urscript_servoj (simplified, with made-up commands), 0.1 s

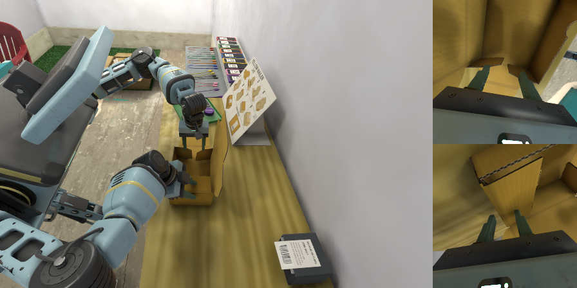R joints 143 34 -106 119 -113 66 -77, 543 -84 934, 57 16 -80, 9 96 26, 41. L joints 146 26 -110 89 -69 81 -34, 554 126 935, 2 -1 -100, -100 4 -2, 63. Torso joints 329. Base. Camera 533 -544 1582, 12 72 -68, 99 -9 7
right: servoj([2.4986, 0.5873, -1.8544, 2.0834, -1.9785, 1.1563, -1.3419])
right: rq_move(161)
left: servoj([2.5444, 0.4517, -1.9212, 1.5574, -1.2082, 1.4104, -0.6009])
left: rq_move(110)
set_torso([0.329])
set_base([0.000, 0.000, 0.0000])

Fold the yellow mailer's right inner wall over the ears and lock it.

right: servoj([2.5075, 0.4269, -1.9169, 1.9864, -1.9248, 1.2998, -1.4096])
right: rq_move(160)
left: servoj([2.5276, 0.4512, -1.9305, 1.5523, -1.2158, 1.3993, -0.6065])
left: rq_move(109)
set_base([0.000, 0.000, -0.0005])
